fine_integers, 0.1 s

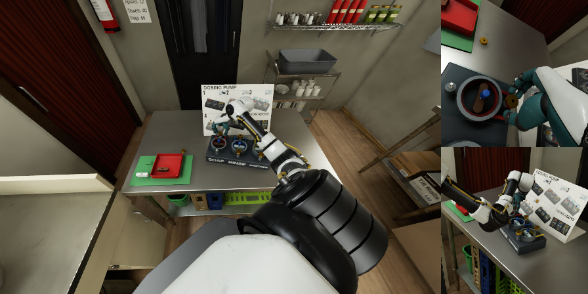R 495 -432 106, -1 0 -100, 90 44 -1, 30, tips 16 24 124, 24 70 125, 5 70 125, -10 41 58, -22 40 52. Base. Head -40 50. Camera 50 -56 682, 49 -41 -77, -64 -77 0
49506,-43153,10631,-16596,-26597,131,3032,1551,2448,12406,2390,7006,12479,510,6955,12518,-954,4123,5765,-2155,4032,5197,0,0,0,-6980,8715

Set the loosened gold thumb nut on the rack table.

49609,-42974,10688,-21749,-22549,92,3242,1570,2319,12410,2340,7040,12473,579,7127,12507,-954,4023,6165,-2161,3939,5600,-3,0,-3,-6974,8716
